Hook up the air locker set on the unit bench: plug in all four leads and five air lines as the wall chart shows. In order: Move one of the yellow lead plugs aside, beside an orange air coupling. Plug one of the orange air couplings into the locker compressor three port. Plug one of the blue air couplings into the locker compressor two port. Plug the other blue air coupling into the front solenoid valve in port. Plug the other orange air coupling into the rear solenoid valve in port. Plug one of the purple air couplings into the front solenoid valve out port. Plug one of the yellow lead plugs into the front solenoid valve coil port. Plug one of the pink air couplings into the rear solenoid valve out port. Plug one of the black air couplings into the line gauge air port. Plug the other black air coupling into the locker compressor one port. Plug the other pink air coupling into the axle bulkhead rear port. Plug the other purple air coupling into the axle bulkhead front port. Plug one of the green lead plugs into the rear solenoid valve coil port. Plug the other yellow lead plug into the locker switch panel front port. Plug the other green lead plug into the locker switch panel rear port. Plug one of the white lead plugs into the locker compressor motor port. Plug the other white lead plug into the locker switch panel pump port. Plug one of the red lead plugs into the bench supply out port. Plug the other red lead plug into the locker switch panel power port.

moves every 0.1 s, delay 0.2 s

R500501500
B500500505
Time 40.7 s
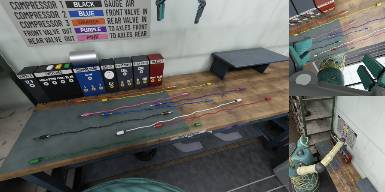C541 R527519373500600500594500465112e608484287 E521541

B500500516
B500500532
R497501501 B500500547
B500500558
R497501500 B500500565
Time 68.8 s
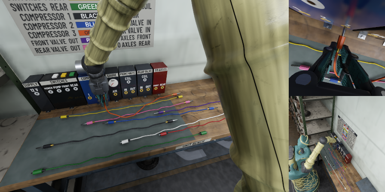C538 R443609375497600509597500526013e515476308 E496539

R497501517502500500500
R496502519504500501500
R496502519
hold
hold
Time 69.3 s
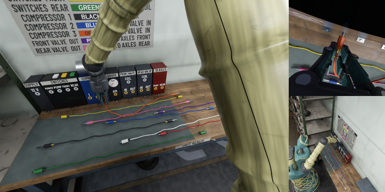C538 R442609380498600508597500526013e514479313 E496539

hold
R497502514504500501500
R497502515
R496502516505500502500
R496502516
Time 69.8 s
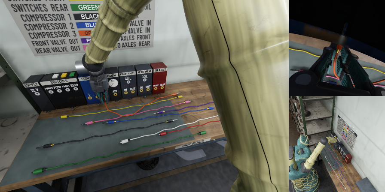C538 R442609380498600509597500526013e513480313 E496539

hold
hold
hold
R498501509502500501500
R499500504501500500513
R500500503501500500500
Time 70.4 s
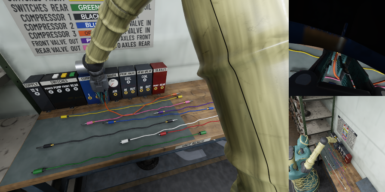C538 R441609381498600509597500526013e513480313 E496539

hold
R500501500
R500500499
R501495495500498500500
R503489490500496500500
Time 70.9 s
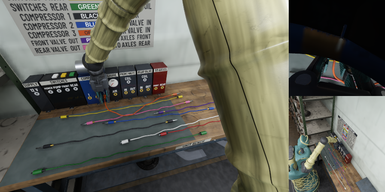C538 R442608381498599510597500526026e513479311 E496539

R506485484500490500503
R509486481499484500505e530488497
R510492482499482500500e532492502
R510498486499482500503
R509502487499482500500
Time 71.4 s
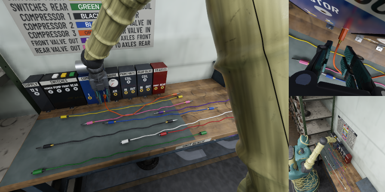C538 R444603376497599510593500536032e521474309 E496539

R510503488500481500504
R510502488500481500500
R510502488500482500503
R510503488499482499500
R510503488499481499503
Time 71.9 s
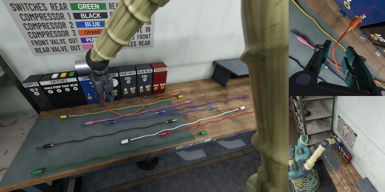C538 R450602368493599507572500569038e534473312 E496539

R509503489500481500500
R509502488500482500504
R509502487500482500500
R509503488500481500503e525506510
R510503488499481500500
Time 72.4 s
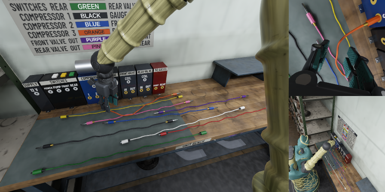C538 R455603361492600504543500590047e546474316 E496539

R510503489499482499503
R509504488500482499500
R508506489500482500500
R508509490500482500500
R508512492500482500500
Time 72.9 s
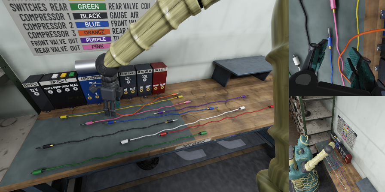C538 R460604355491600501509500600053e557478320 E496539

R504512494500486500500
R501511497499491500503
R500507499
hold
hold
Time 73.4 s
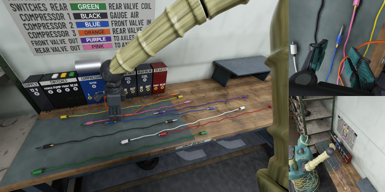C538 R463609351491600498481500598054e563483326 E496539

hold
R500501500
hold
hold
R501509498501500499465e498501501
R501517497501501499500e493502502
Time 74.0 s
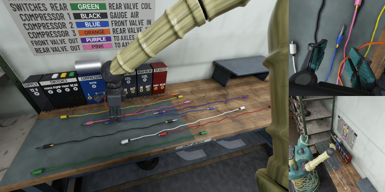C538 R464610351491600498480500598056e563483326 E496539

R500520498
R500518500
R500516500
R500513500
R500508500
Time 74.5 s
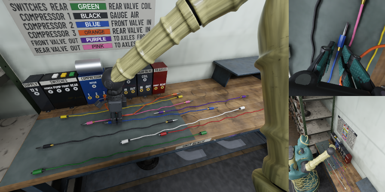C538 R464617350492600499481500598021e559485328 E496539

hold
R500506500500500500490
R500506500500500500490
R500506500500500501490
R500506500500500501493
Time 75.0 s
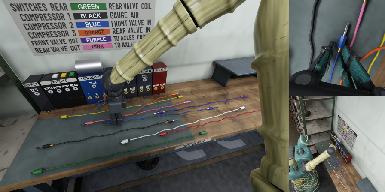C538 R464619350493600499481500598015e558485329 E496539

R500506500500500501493
R500506500501500501493
R500501501
R500493501
R499478501500503500500
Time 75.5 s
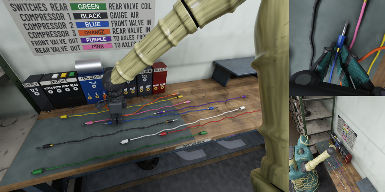C538 R464619350492600499481499598013e558485329 E496539

R497461500500507500500
R494458501500511500500e510483481
R490468503499515500500
R488480505499518500500
R486486505500519500500
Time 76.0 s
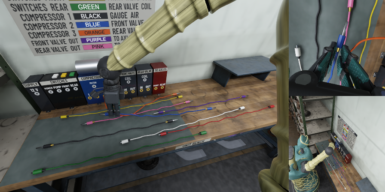C538 R463605351491600500491499600013e562479322 E496539

R487490503500519500500
R488494504500519500500
R488496506500519500500
R487497505500518500500
R486498504501518500500
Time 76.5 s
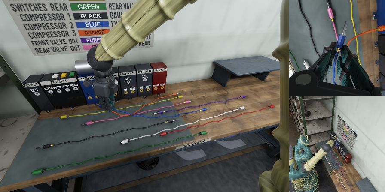C538 R456597353492600502526500596013e553473314 E496539

R486499504501519500500
R486500504500519500500
R487500504500519500500e480497490
R487500505500519501500e480497489
R487500505500518501500e478497488
